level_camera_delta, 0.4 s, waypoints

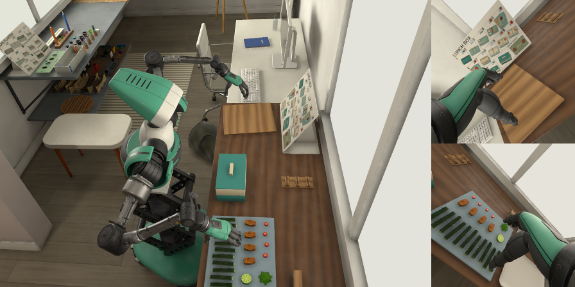R -56 1163 703, 0 100 -1, 100 0 8, 96, tips 15 -12 123, 21 104 125, 4 106 125, -12 107 122, -27 101 104. L 32 1158 1596, 1 100 0, -96 1 26, 96, tips 15 12 123, 21 -106 124, 4 -106 125, -12 -107 122, -28 -104 102. Base. Camera 2214, -5 69 72, 100 7 0

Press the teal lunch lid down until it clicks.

done
